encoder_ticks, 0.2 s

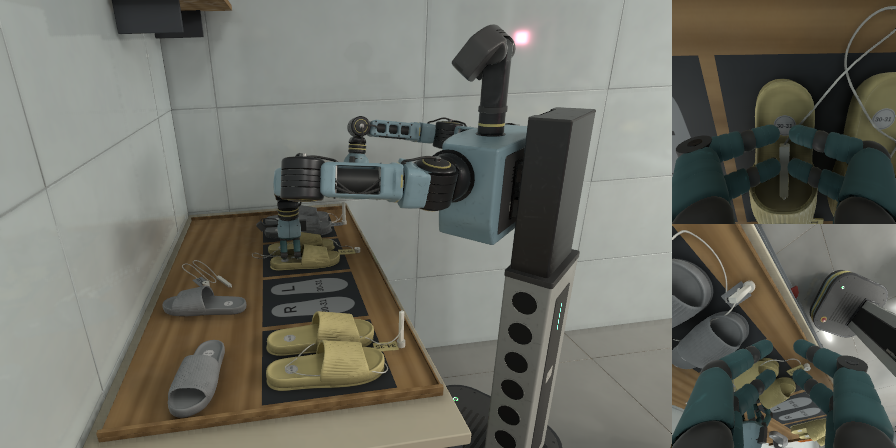R joints 87 24 -80 76 -82 91 32, 527 -55 145, -9 24 -97, -94 -34 0, 20, tips 18 -19 130, 19 18 130, -19 17 130, -19 -17 130. L joints 100 49 -117 92 -85 70 -1, 511 263 25, 1 1 -100, 75 -66 0, 7, tips 19 12 109, 19 -12 109, -19 -11 109, -19 11 109. Torso joints 637. Base. Camera -381 1054 599, 62 -69 -37, -75 -66 -3
3041,2325,1143,2909,1114,3079,2410,20,18,-19,130,19,18,130,-19,17,130,-19,-17,130,3188,2601,712,3093,1085,2844,2041,7,19,12,109,19,-12,109,-19,-11,109,-19,11,109,637,0,0,2048

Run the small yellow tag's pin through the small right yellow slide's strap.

3041,2325,1143,2909,1114,3079,2410,26,18,-21,132,19,21,132,-19,22,131,-19,-22,131,3188,2601,712,3093,1085,2844,2040,17,19,17,109,19,-16,109,-19,-16,109,-19,16,109,637,0,0,2048
